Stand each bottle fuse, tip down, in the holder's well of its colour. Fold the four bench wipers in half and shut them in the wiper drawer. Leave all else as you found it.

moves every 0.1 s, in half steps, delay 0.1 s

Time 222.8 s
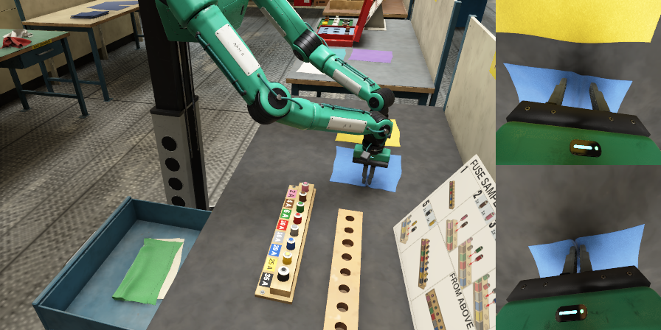C533 R594689513500600500406500535007e509603490 L612688561500600500594500465046e553603626

L500502500
L500504500
L498506499
L497506501
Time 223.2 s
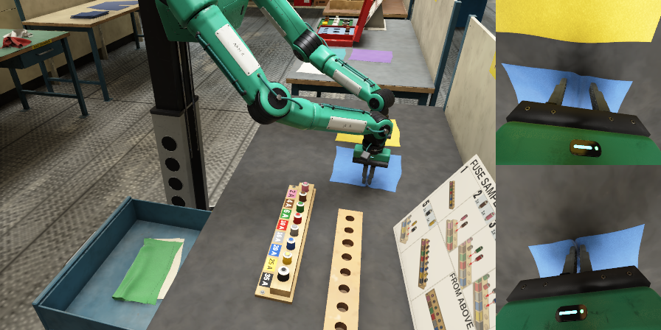C533 R594689513500600500406500535007e509603490 L612689560500600500594500465046e553603625

L497508501
hold
R496504498500500500495
hold
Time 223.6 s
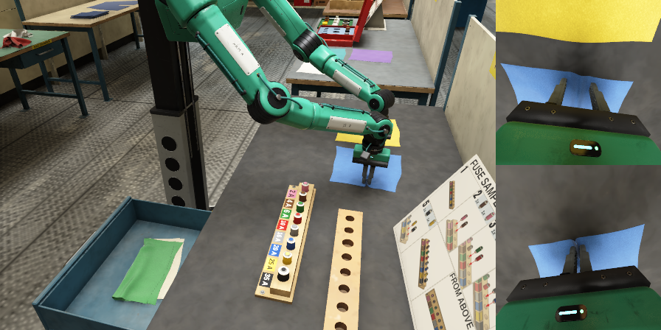C533 R595689513500600500406500535002e509603490 L612689560500600500594500465046e553602625

L497506501500500500494
R496506498
hold
hold
L496506503498500499493
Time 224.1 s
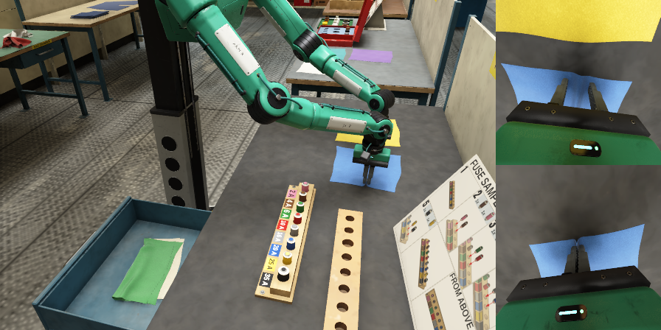C533 R595689513500600500406500535002e509603490 L612689560500600500594500465041e553602625

hold
L498506504500500500500
R500498500500500500500 L500498500
hold
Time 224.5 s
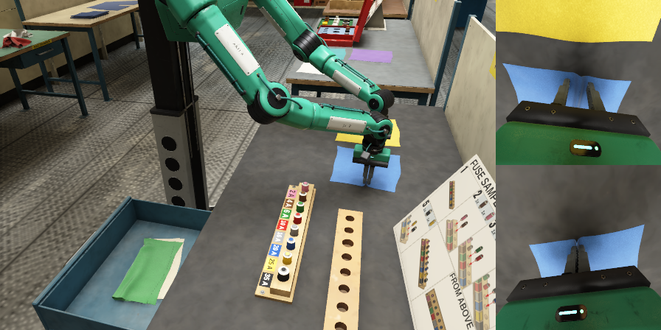C533 R595689513500600500406500535002e509603490 L612689560500600500594500465034e553603625

hold
R497500501 L496498503498500499503
hold
L497500501500500500497
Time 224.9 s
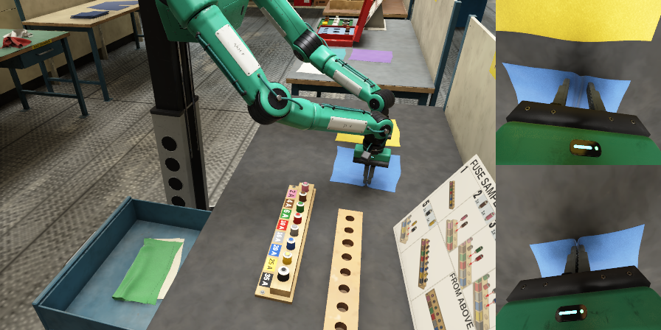C533 R595689512500600500406500535002e509603490 L612689560500600500594500465037e553603626

hold
hold
L497502501500500500503
L499504502
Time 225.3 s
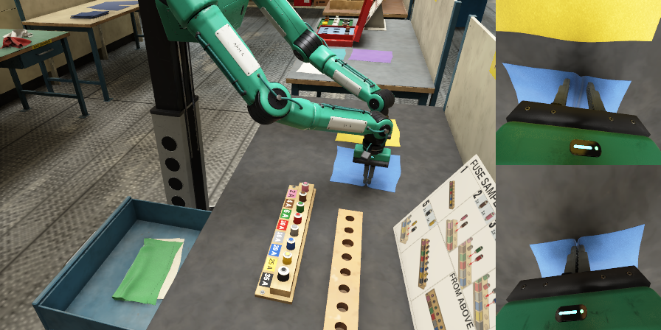C533 R595689512500600500406500535002e509603490 L612689560500600500594500465034e553603625

hold
L497506501
hold
L497504501500500500493
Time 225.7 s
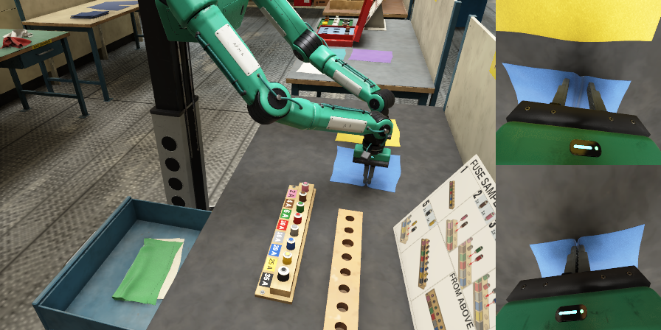C533 R595689512500600500406500535002e509603490 L612689560500600500594500465036e553602625

hold
R497500501
L496506503
L496506503498500499494
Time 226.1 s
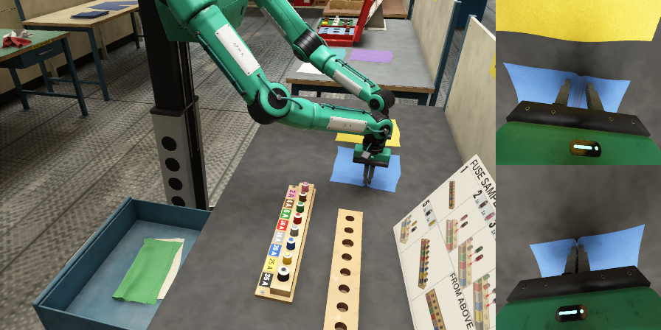C533 R595689512500600500406500535002e509603490 L612689560500600500594500465030e553603625

hold
L499504502500500500494
hold
L499506502500500500494
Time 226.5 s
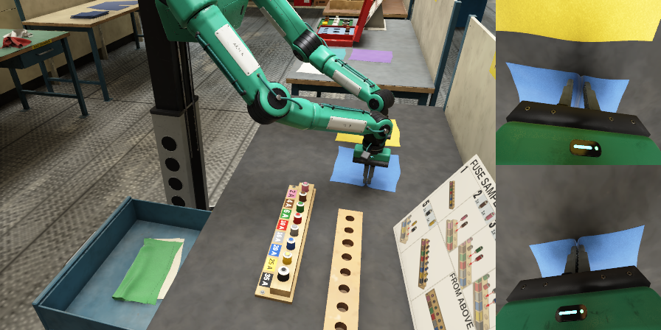C533 R595689512500600500406500535002e509603490 L612689560500600500594500465020e553603625

hold
L498504504498500499494
hold
L498504504500500500497
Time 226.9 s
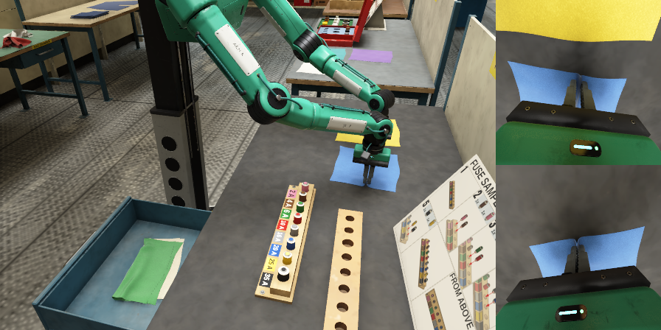C533 R595689512500600500406500535002e509603490 L612689560500600500594500465009e553603625

hold
L499506502
hold
hold
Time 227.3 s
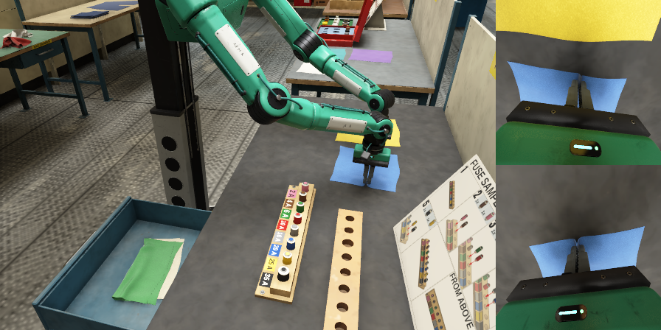C533 R595689512500600500406500535002e509603490 L612689560500600500594500465004e553603625

hold
L498504504
hold
hold
hold
L496506503
hold
hold
hold
hold
hold
L498504504
hold
hold
L498506504
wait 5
L496504503
hold
hold
L498506504
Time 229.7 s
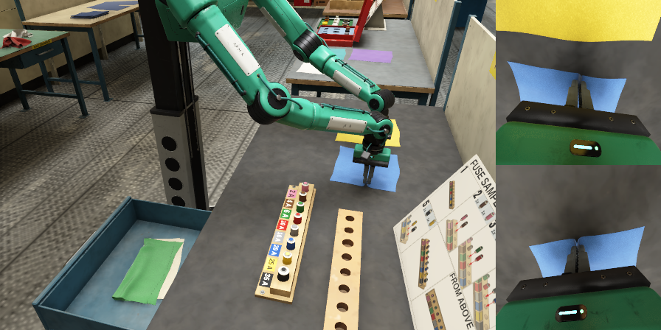C533 R595689512500600500406500535002e509603490 L612689560500600500594500465004e553603625

hold
hold
hold
hold
hold
hold
L496504503
hold
hold
L498506504
hold
hold
hold
hold
hold
hold
L496504503
hold
hold
L498506504
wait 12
L496504503
R497492501 L498496504
R497482501498500499500 L498488504499500497500
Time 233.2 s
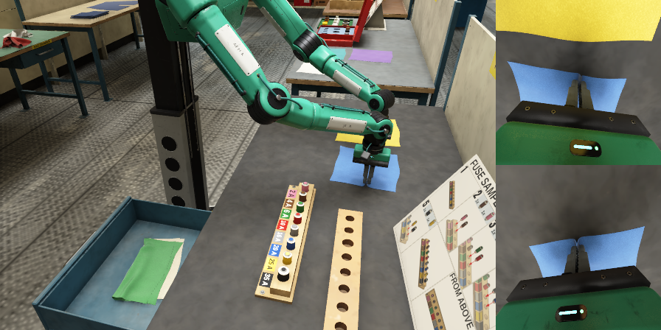C533 R595688513500600500406500535002e509603489 L612689560500600500594500465003e553603625

R498472499499500497500 L497476501499500497495
R500466500500500496500 L496466500497500496500
R499462502498500495500 L498460499498500495500
R498460499 L499460502
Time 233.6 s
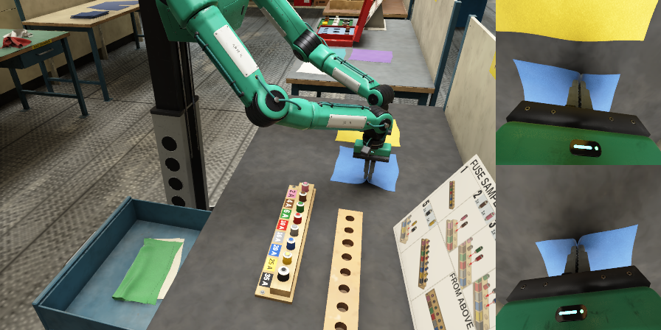C533 R595682512503600499406503535002e507604485 L612683560503600499594497465002e553603630

R498460499499500497500 L500458500499500497500
R500460500499500497500 L502460501497500496500
R500460500497500496500 L500460500498500495500
R500458500497500496500 L497460501
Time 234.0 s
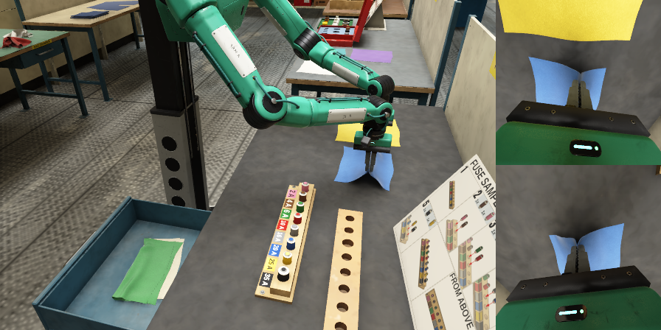C533 R595674512505600498406505535002e505603482 L612675560506600498593494465002e554603634

R499458502497500496500 L499460502497500496500
R500458500500500496500 L499460502497500496500
R498460499500500496500 L498460499498500495500
R498460499497500496500 L500458500
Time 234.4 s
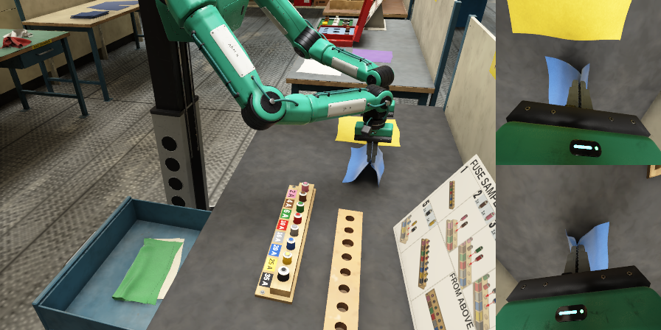C533 R595665512508600498407509535002e504602478 L613666560509600497593491465002e555602638

R497460501497500496500 L497460501499500497500
R497462501 L495462502497500496500
R492466503499502497500 L492464503498500495500
R489468503498500495500 L489466503
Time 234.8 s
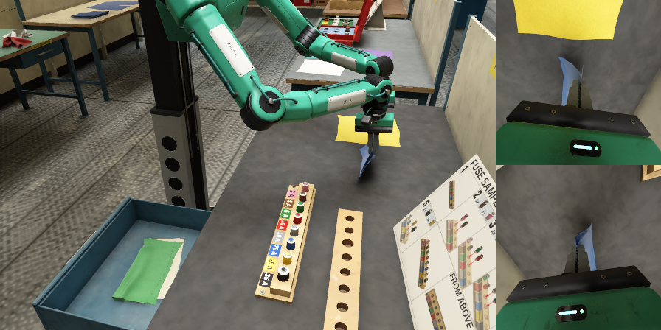C533 R595657512510599496407511535002e504601476 L612658560511599496593488465002e555601641

R484472505498500495500 L485470503499500497500
R479474505497500496500 L479474505498500495500
R475476505497500496500 L476478508498500495500
R471480508498500495500 L473480509498500495500
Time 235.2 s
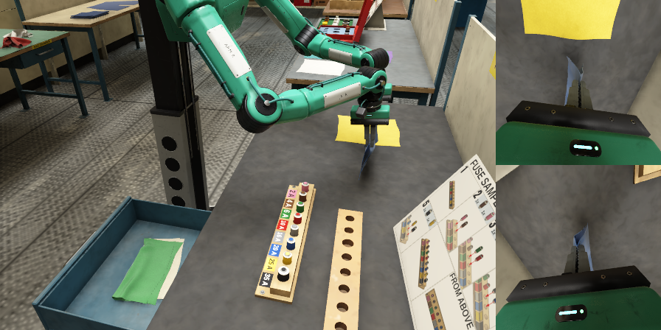C533 R591652513514599495407515535002e501601473 L608653561515599495592485465002e554602645

R468484510498500495500 L469484509497500496500
R466486510498500495500 L465486511497500496500
R466486510 L463486510498500495500
R463486510497500496500 L463486510498500495500
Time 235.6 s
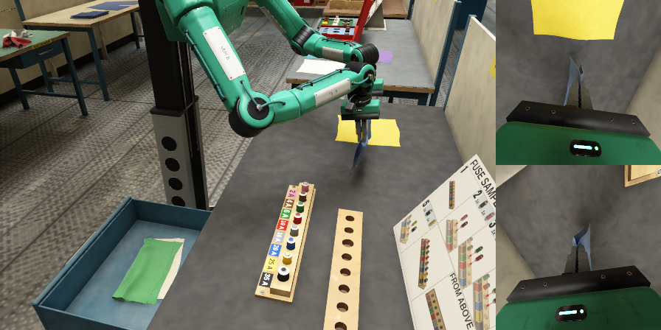C533 R584649515518598494408519535002e495603470 L601650563518598493592481465002e552604650

R463486510497500496500 L465486511498500495500
R463486510498500495500 L463488510497500496500
R463488510498500495500 L463488510498500495500
R463488510498500495500 L465488511
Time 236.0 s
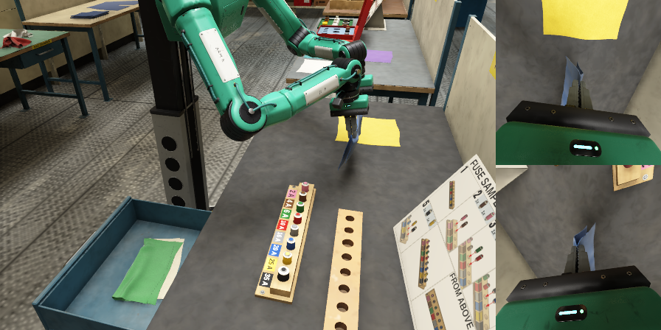C533 R577646517521597492409523534002e490604468 L594647565522597492591477466002e548605655

R469486509 L468488510499500497500
R471490508499500497500 L471488508497500496500
R478492507499500497500 L477492506
R484494505499500497500 L482494504499500497500
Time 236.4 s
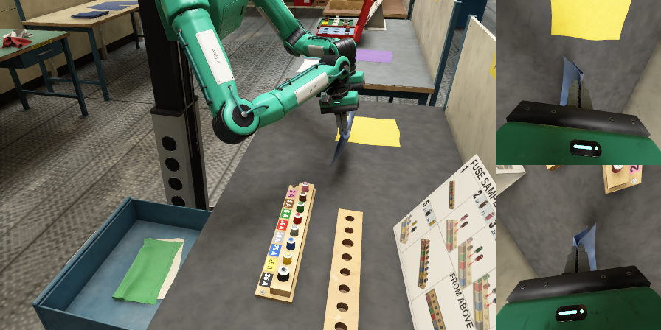C533 R571644519524597491409525534002e486605466 L588645567524597491590475466002e546606659

R490496502
R495498502 L496498503
hold
hold
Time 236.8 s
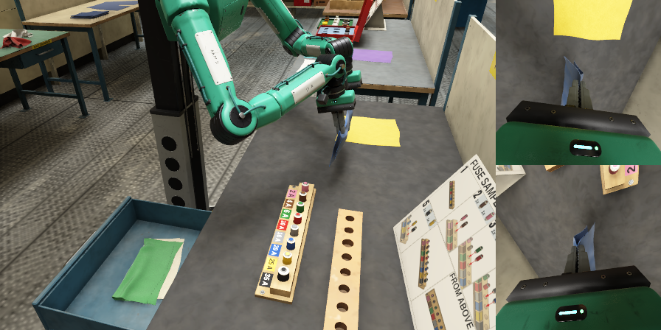C533 R570644519524597491410526534002e486605466 L587645567524597491590474466002e546607659

hold
hold
hold
R497498501
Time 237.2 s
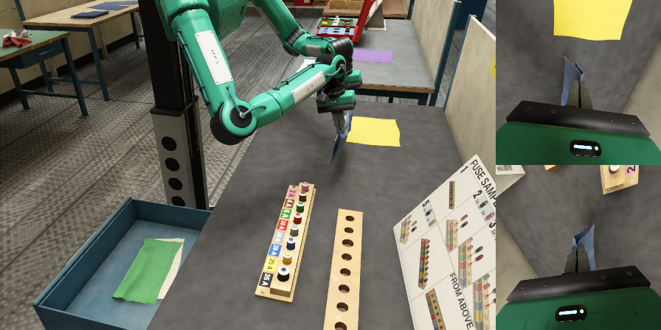C533 R570644519524597491410526534002e486605466 L587645567524597491590474466002e546607659

hold
hold
hold
hold
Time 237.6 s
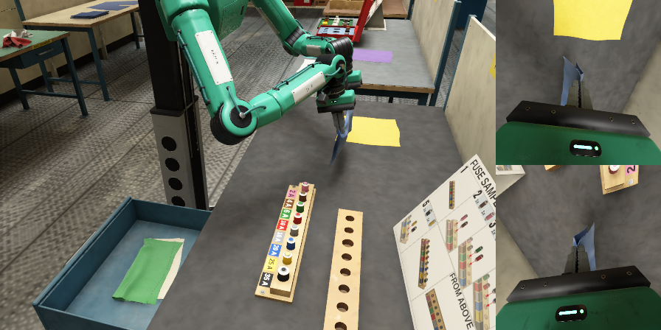C533 R570644519524597491410526534002e486605466 L587645567524597491590474466002e546607659

hold
hold
hold
B495498500
B486495501
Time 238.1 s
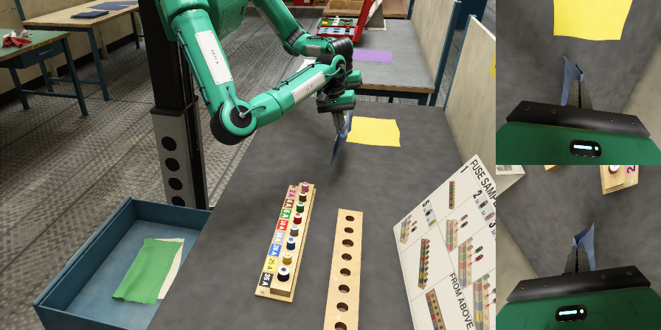C533 R570644519524597491410526534002e485605466 L587645567524597491590474466002e545607659

B474491502
B463487503
B453483503
B446481504
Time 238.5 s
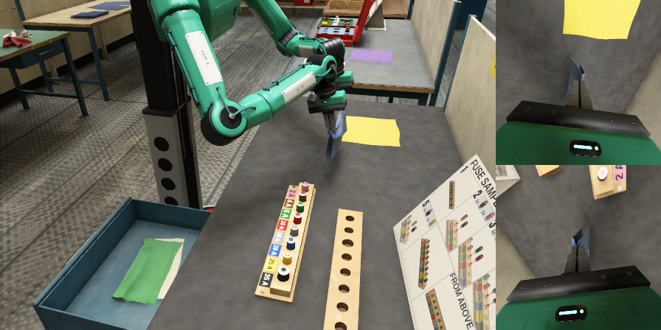C533 R557644520524597491409525534002e470605465 L574645568524597491591474467002e528607660

B442480504
B439478504
B439478504
B441479505
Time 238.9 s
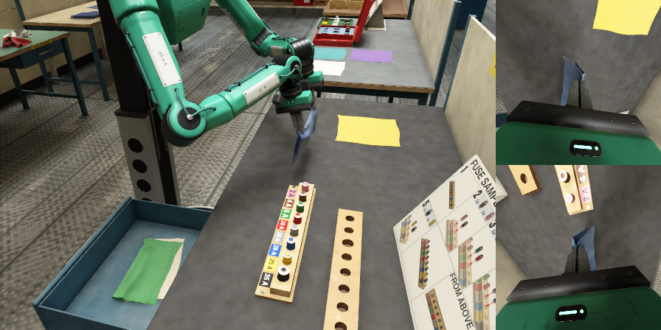C533 R531644520524597492409526532002e444605464 L547645568525597491591474468002e500607659

B446481504
B452483503
B461486503
B472490502
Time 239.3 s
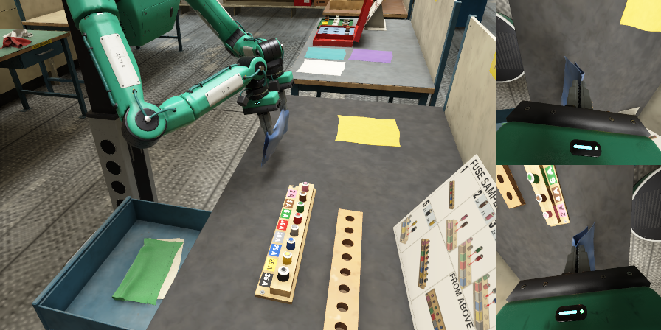C533 R507644520525597492409526531002e424605464 L523645568525596492591474469002e478607659

B484494501
hold
B498494501
B496487501
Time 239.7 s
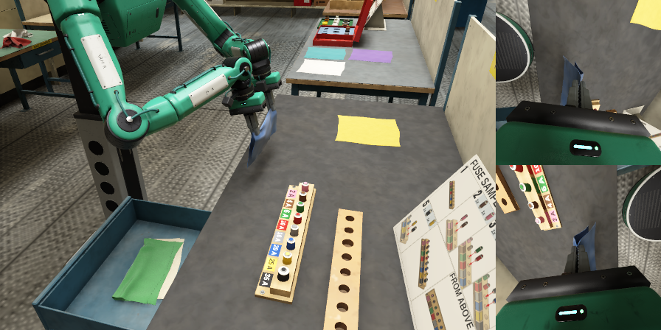C533 R502644519524597492409526531002e419605463 L518645568525597492591474469002e473606658

B492478502
B489471502
R489496495 B486463502
B484457502
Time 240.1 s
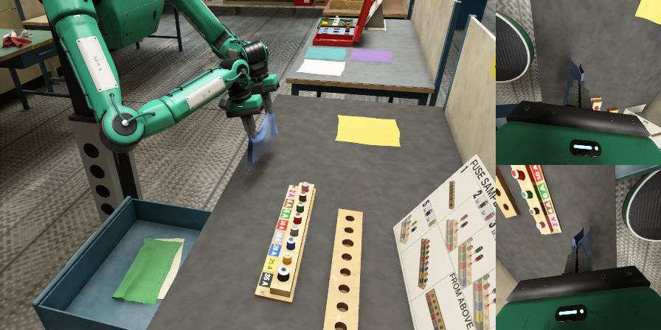C533 R496644512524597492408526531002e412605452 L511645560525597492592474469002e465607648

B482451503
B481446504
B479441504
B477438504
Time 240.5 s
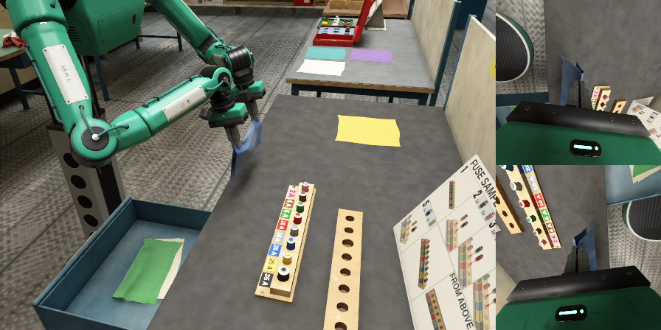C533 R484644494524597492408525530002e400605433 L499645542525597492592474470002e450607630

B476435504
B476433504
B476433504
B475433505
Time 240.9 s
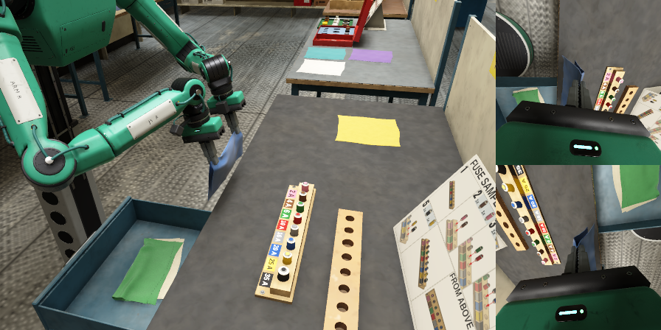C533 R467644470525597493408526529002e384605409 L481645519525597492592474471002e432607606

B476434505
B477436504
B478440503
B479444503
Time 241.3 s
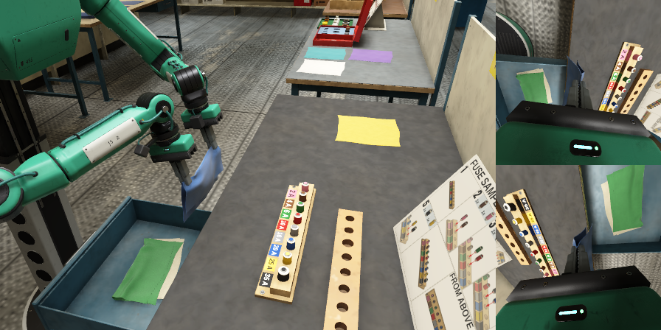C533 R451644447525597493407526527002e369605385 L465645496525597493593474473002e415607583

B481448504
B483453503
B486460503
B488467502
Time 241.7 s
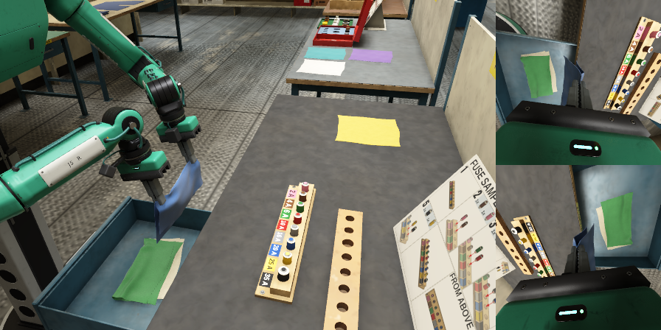C533 R439644429525597494407526527002e358605367 L452645478525597493593474473002e402607565

B491475502
B493482501
B496490501
hold
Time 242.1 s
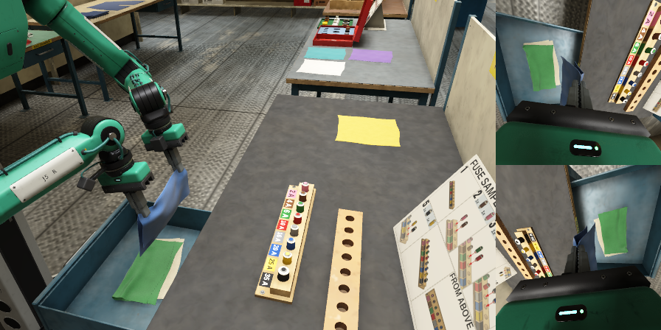C533 R433644421525597494407526526002e354605360 L446645470525597493593474474002e397607558

hold
hold
hold
hold
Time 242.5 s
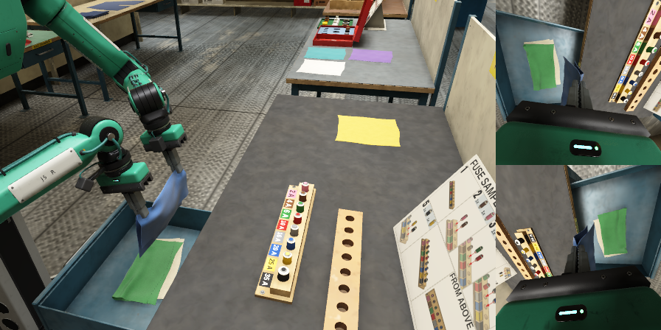C533 R434644421525597493407526526002e354605360 L447645470525597493593474474002e397607558

hold
hold
hold
hold
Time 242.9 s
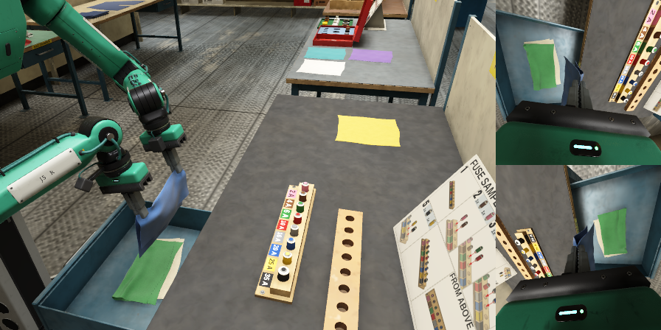C533 R433644421525597494407526526002e354605360 L446645470525597493593474474002e397607558

hold
hold
hold
hold
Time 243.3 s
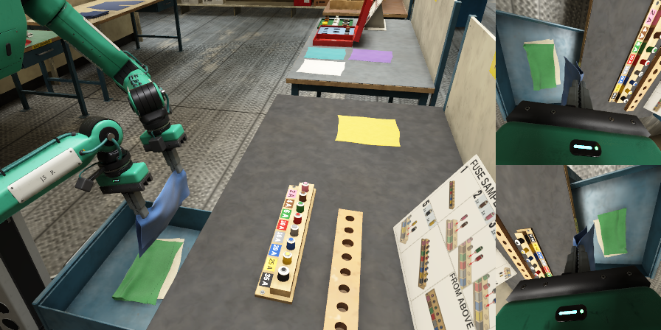C533 R433644421525597493407526526002e354605360 L446645470525597493593474474002e397607558

hold
hold
hold
hold
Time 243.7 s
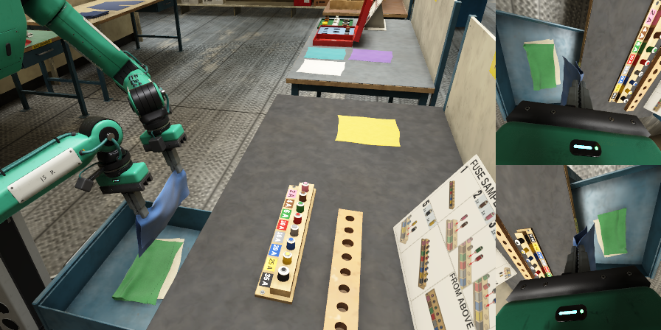C533 R433644421525597493407526526002e354605360 L446645470525597493593474474002e397607558

hold
hold
R497508501500498500500 L497506501500498500500
R497518501498496499500 L495516502500496500500
R497530501 L493526501500496500500
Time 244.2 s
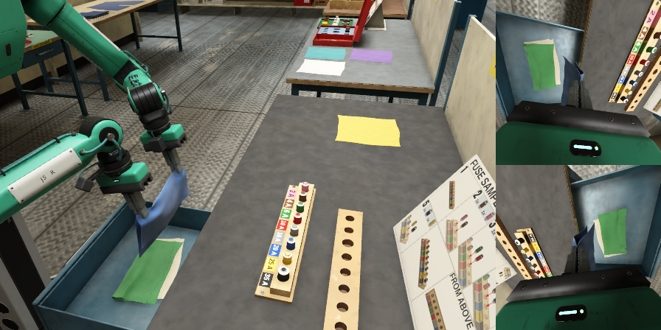C533 R433645421525597494407525525002e354606360 L446646470525597493593474475002e396607558

R497536501500496500500 L493534501
R499546502 L493542501500496500500
R499554502501496498500 L492548503
R499558502 L492552503498496499500
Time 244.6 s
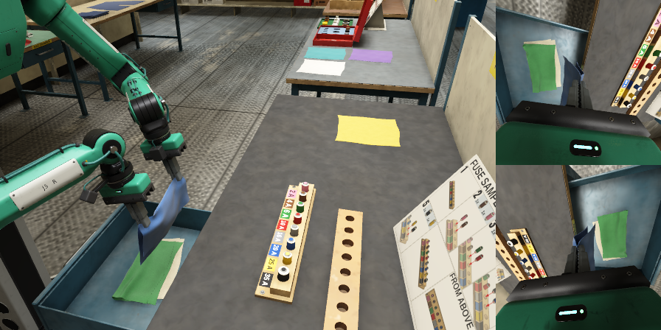C533 R433654421525597494406525523002e351607361 L445654470525597494594474477002e393609558

R497560501500496500500 L490554502498496499500
R496558503500496500500 L490552502500496500500
R498558504500496500500 L492550503500496500500
R499558502501496498500 L492552503
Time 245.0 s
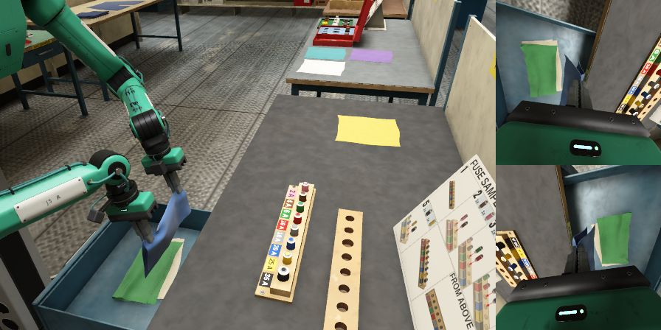C533 R433667421525597495405526520002e349609363 L444666471525597495595474480002e389612557

R497558501499496497500 L492552503500496500500
R497558501498496499500 L490550502500496500500
R499556502500496500500 L490550502
R499550502 L493546501499498497500
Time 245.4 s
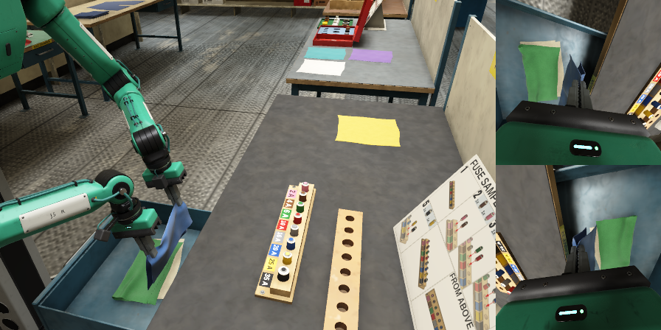C533 R433681421525597495405526517002e348612366 L442678471525597495595475482002e386614556

R497544501500498500500 L496542500498496499500
R497536501 L497534501500498500500
R497528501 L496528503
R492522503 L492522503
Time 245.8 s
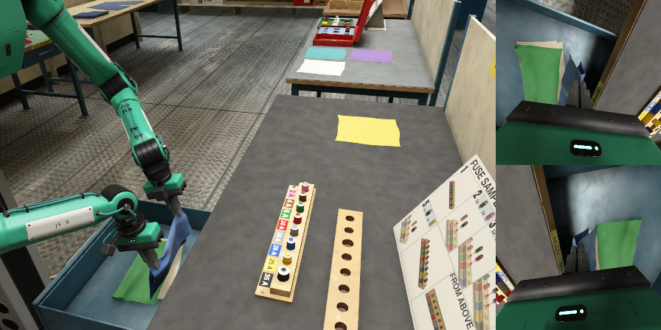C533 R433690422525597496405526516002e348613369 L442686471526597496595474484002e384615554

R487516504 L487516503
R481512506 L484512505
R478510507 L479510505
R477510506500502500500 L478508507
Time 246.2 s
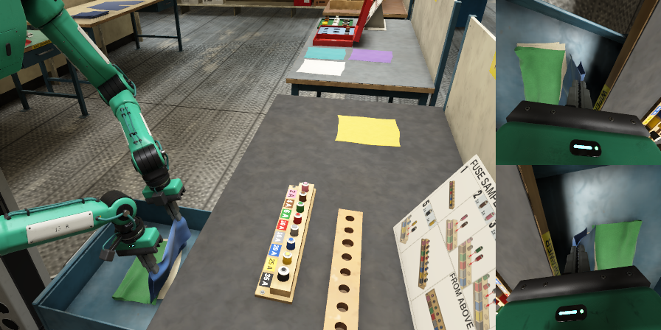C533 R430694423525597496405526516002e346614370 L439690472526597496595474484002e382616554

R478510504 L478510507500502500500
R484512505 L484514505
R489514503 L489518503
R495516502 L495522502
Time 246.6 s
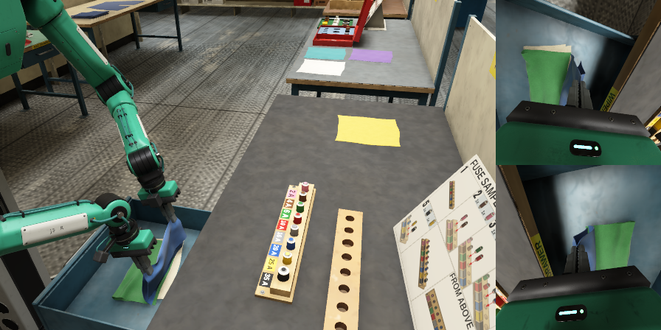C533 R427696424525597495405526517002e344615370 L435693473525597495595474483002e380617555

R496516500 L497524501
R497516501 L498524499
R496516500 L497522501
R495516502 L495522502
